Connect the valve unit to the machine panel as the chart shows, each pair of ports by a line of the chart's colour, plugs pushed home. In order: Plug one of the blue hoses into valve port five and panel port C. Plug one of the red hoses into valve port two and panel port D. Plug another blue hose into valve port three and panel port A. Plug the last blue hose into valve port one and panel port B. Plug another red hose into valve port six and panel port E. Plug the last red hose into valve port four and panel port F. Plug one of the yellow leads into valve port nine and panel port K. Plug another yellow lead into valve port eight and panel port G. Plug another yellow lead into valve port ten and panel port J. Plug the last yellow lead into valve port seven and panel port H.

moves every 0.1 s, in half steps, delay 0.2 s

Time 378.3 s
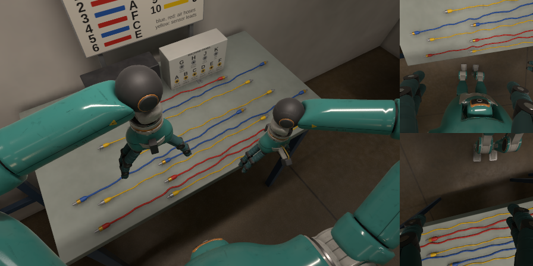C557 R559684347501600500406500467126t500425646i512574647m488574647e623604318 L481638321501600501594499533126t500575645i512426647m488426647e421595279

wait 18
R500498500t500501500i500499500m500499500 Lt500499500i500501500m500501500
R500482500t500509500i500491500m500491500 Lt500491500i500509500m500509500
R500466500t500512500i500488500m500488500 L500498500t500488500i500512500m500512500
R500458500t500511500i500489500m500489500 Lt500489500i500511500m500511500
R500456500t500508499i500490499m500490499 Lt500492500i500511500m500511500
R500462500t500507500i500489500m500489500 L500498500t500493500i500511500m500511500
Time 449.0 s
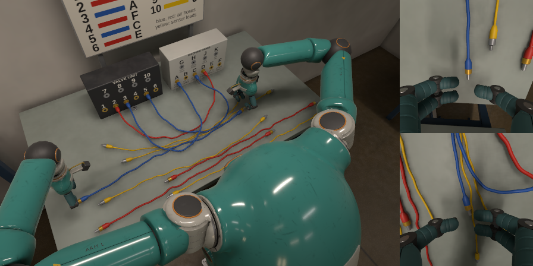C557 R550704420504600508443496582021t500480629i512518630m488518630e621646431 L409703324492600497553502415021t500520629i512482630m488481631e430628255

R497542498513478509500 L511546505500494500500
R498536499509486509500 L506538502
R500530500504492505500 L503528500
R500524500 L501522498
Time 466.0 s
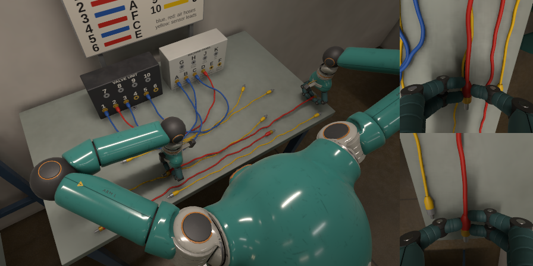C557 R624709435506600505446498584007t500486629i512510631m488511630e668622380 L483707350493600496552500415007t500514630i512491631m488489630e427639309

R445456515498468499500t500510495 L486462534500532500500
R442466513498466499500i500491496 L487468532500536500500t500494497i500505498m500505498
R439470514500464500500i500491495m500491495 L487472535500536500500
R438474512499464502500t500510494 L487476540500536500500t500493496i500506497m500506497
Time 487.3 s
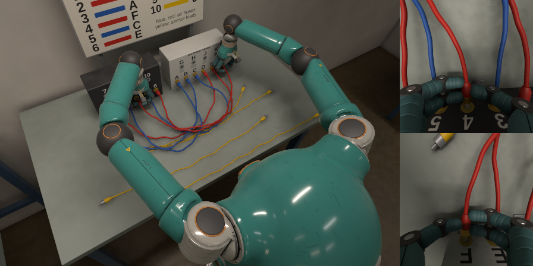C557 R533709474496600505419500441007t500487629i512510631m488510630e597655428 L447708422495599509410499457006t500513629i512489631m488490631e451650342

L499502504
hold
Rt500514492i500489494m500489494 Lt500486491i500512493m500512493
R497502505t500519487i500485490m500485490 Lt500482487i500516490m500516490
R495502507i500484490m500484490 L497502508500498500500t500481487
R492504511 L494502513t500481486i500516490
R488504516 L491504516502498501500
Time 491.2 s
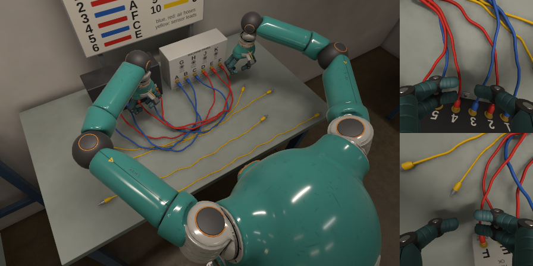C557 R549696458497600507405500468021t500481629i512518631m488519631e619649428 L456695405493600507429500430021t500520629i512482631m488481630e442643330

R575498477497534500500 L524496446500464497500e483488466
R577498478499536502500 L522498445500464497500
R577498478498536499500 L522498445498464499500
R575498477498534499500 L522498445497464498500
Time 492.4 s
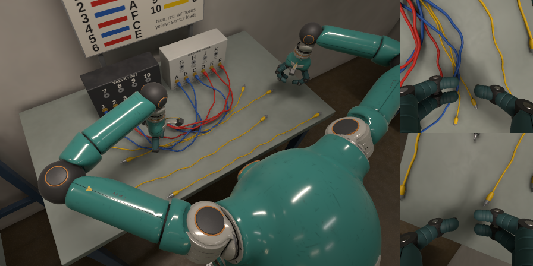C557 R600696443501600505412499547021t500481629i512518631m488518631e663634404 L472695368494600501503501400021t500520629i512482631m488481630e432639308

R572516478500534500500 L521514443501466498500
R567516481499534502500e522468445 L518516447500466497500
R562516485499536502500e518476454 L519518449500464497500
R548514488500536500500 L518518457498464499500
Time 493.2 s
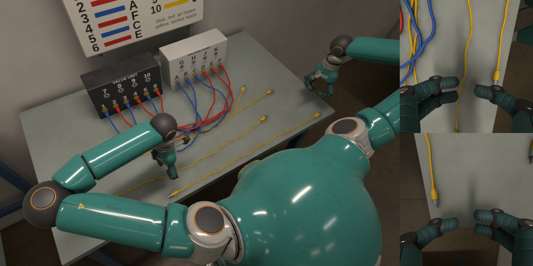C557 R626702436502600503446498584021t500481629i512518631m488518631e674619382 L480701347496600500552502415021t500520629i512482631m488481630e430637295

R499500502
B499500500
B490503500
B477507499
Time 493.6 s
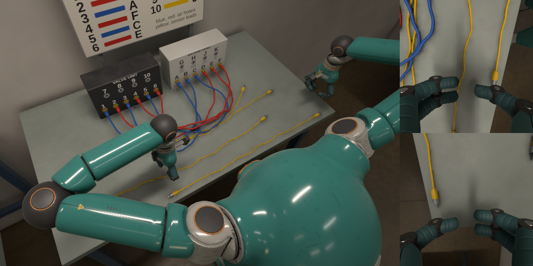C557 R626702436502600503447498585021t500481629i512518631m488518631e674619382 L480701347496600499553502415021t500520629i512482631m488481630e430638295

B466510499
B463510499
B470508500
B486504500
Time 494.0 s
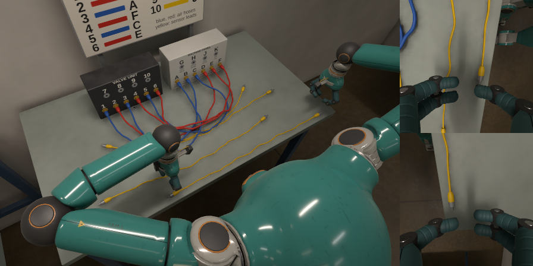C557 R630702425502600503447498585021t500481629i512518631m488518631e676619373 L483701336496600499553502415021t500520629i512482631m488481630e432638286

hold
hold
hold
hold
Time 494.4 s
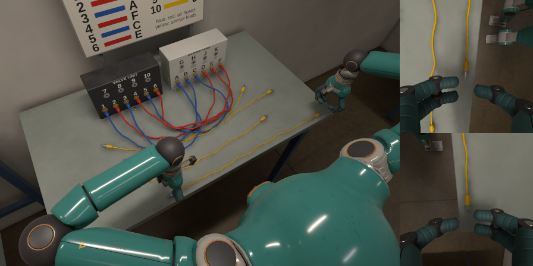C557 R631702419502600503447498585021t500481629i512518631m488518631e679619364 L485701330496600499553502415021t500520629i512482631m488481630e434637278

hold
hold
hold
R497524498 L505524503500502500500
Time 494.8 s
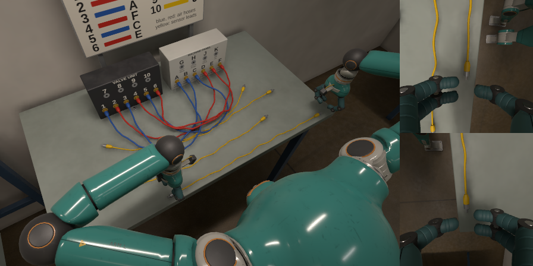C557 R632702419502600503447498585021t500481629i512518631m488518631e679619365 L485701330496600499553502415021t500520629i512482631m488481630e434637279

R493546495 L509546504500504500500
R491556496500502500500 L509556504500506500500
R491554499 L508552506501504498500
R494546498 L506544502501504498500
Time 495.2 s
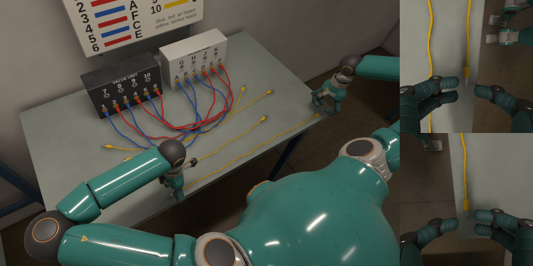C557 R631708419502600503447498585021t500481629i512518631m488518631e678620367 L486707331496600499551502414021t500520629i512482631m488481630e434640281

R498538499 L503536500
R500530500 L503528500
R500522500 L502522501
R500512500 L500512500
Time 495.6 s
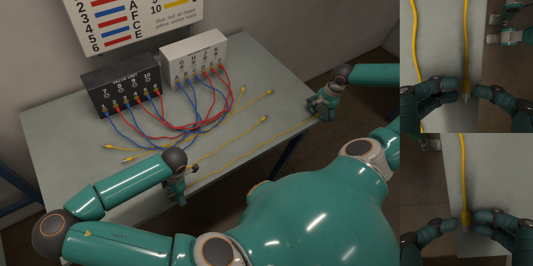C557 R629718418502600503448498585021t500481629i512518631m488518631e677623372 L487717332496600500549502413021t500520629i512482631m488481630e434646283

hold
Lt500499500i500501500m500501500
Lt500496499i500504499m500504499
Rt500503501i500497501m500496500 Lt500494497i500506498m500506497
R501506498500496500500t500504501i500496501m500495500 L497502500500494500500t500494498m500506498
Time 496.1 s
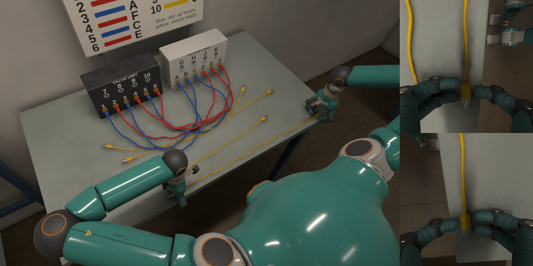C557 R629720418502600503448498585020t500481629i512518630m488518630e677624373 L487718332496600500549502413020t500519628i512482630m488481630e434648283

R501506498500492500500 L497500500500488500500t500495498i500505499m500505498
Rt500503501i500496501m500495500 L498500499t500493497i500506498m500506498
Rt500502501i500496501m500495500 L500502500
Rt500498501i500496501m500500501 Lt500493497i500506498m500507498
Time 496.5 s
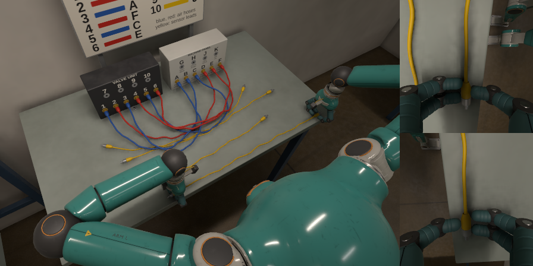C557 R629720418502600504446498584013t500484628i512515630m488514630e677623372 L487719332496600500553502415010t500514627i512487628m488487628e434648283

Rt500499500i500499500m500499499 Lt500493497i500507498
Rt500504497i500497498m500496497 Lt500492497m500507498
Rt500509495i500495497m500493496 L500504500
R501506498t500510495i500494497m500492496 L500504500i500507498m500507497
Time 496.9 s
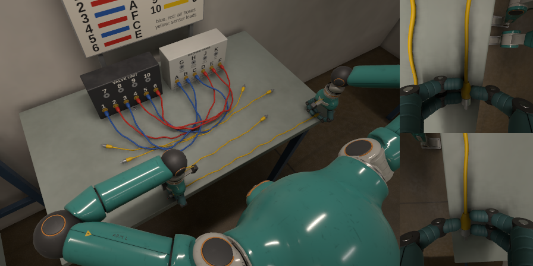C557 R629719418501600504445498583011t500484629i512512630m488512631e677623372 L487719332496600500553502415007t500513627i512488628m488488628e434648283

R501502498t500510496i500493498m500492497
R499490502t500509496
R497476505i500492497m500491496 L500502500
R490456510t500509495i500491496m500490495 L498488503
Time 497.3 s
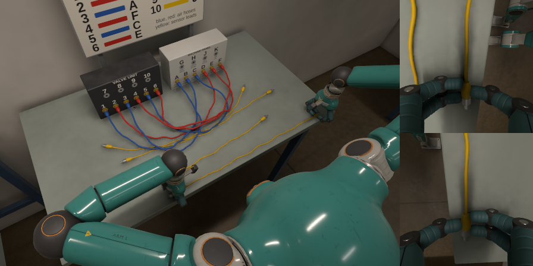C557 R629720418501600504445498584008t500487627i512512629m488511630e677623372 L487719332496600500553502415007t500512627i512489628m488488629e434648283

R484440513 L496470509
R473432518498494499500 L492448519t500490495i500508496m500508497
R461432521498486499500 L488436524
R451440521500478500500 L484434530498510499500e505462503
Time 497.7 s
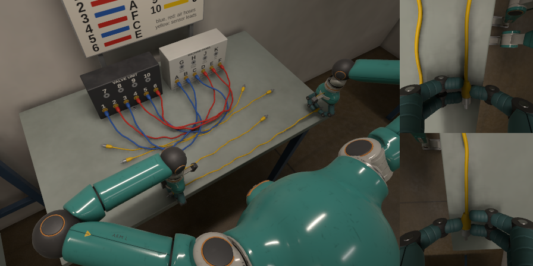C557 R627711420502600504445498583007t500487628i512511630m488511630e677622371 L486715333496600500553502415007t500512628i512489629m488488629e434647283

R445450522499470502500 L480438535497520500500
R441460522497466500500 L481448538500528500500
R436466521498466499500 L481460538500536500500
R433470519500466500500 L478466538500538500500
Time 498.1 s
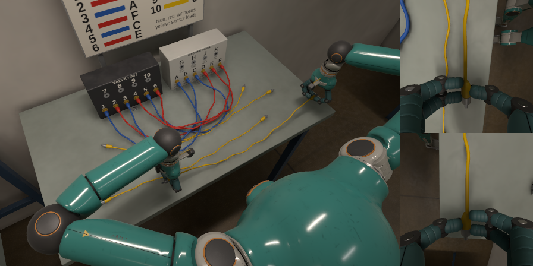C557 R617697425501600503432498573007t500487628i512511630m488511630e675626377 L483701339496600500547501412006t500512628i512489629m488488630e435639284

R430474519500466500500 L477468540500538500500
R432478520500466500500 L477472540500536500500
R430478519500464500500e444524551 L476474542500536500500
R430480516500464500500 L474476543500538500500
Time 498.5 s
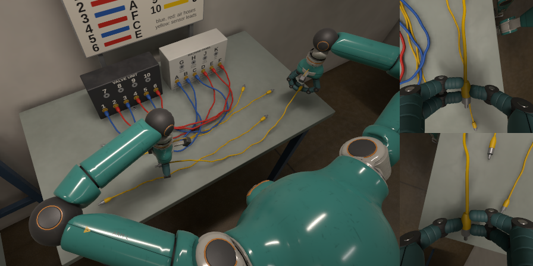C557 R602690429501600503415499553007t500487628i512511630m488511630e667634389 L478693347497600500521501402006t500512628i512489629m488488630e436637287

R428482515500466500500 L473478545500538500500
R428486513500466500500 L476480544500538500500
R427490510500466500500 L475482546500538500500
R425492506500466500500i500491494 L475484546500538500500e510494527
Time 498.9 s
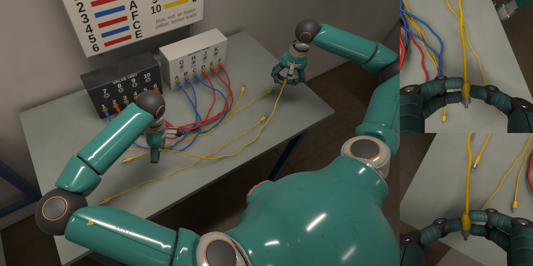C557 R586686433500600503404499528007t500487628i512511630m488511630e654639400 L472687357497600501492501400006t500512628i512489629m488488630e437637292

R424496503500466500500 L477486547500536500500
R424500500500466500500 L477490550502536501500
R424502500500466500500 L477494550502538501500
R423504497500466500500e434502514 L477502550500538500500
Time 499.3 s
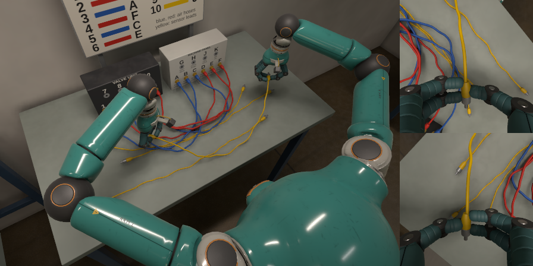C557 R570684435500600503400500502007t500487628i512511630m488511630e639643408 L467684367498600501464500407006t500512628i512489629m488488630e440637299

R423508497500466500500 L479508551500538500500
R424510500500466500500 L480512549502538501500
R428516505499466502500 L480518549500538500500
R434522517500466503500 L478522545500538500500
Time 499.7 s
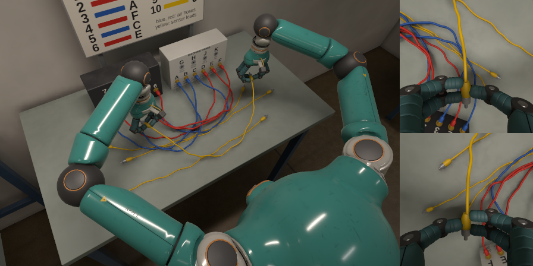C557 R553684434499600502403500476007t500487628i512511630m488511630e623644411 L462684378499600501439500421006t500512628i512489629m488488630e443638307

R442528530502466501500 L477526543502536501500
R456528538500470500500 L476526542502534501500
R470522540500478500500 L476522542500528500500
R479512534502488501500 L479514537500516503500
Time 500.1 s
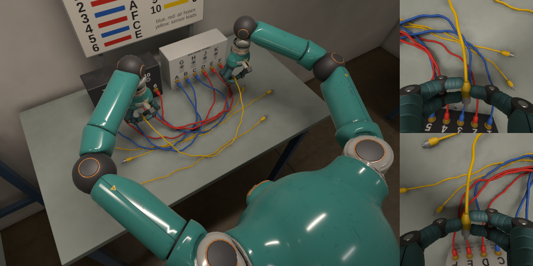C557 R538689438499600502413500451007t500487628i512511630m488511630e608647412 L457688389499600502419500441006t500512628i512489629m488488630e447642315

R483506527 L484504530
R491502516 L490500517
R497500505 L495500507500500500500
hold
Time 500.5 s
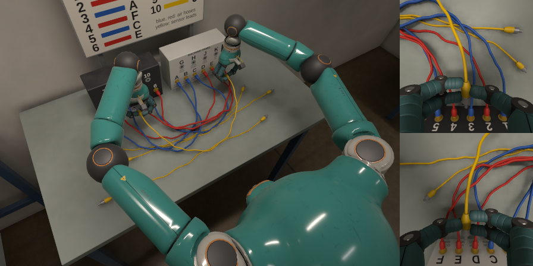C557 R532692445499600501418500442007t500487628i512511630m488511630e599648411 L452692397499600502412500453006t500512628i512489629m488488630e453643322

hold
hold
hold
B504498500
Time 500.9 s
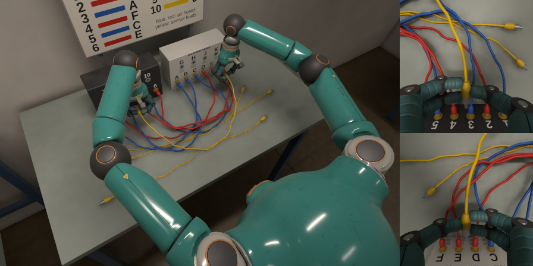C557 R532692446499600502418500442007t500487628i512511630m488511630e598648411 L452692398499600502412500453006t500512628i512489629m488488630e454643323

B515493500
B529486500
B539481501
B542480501
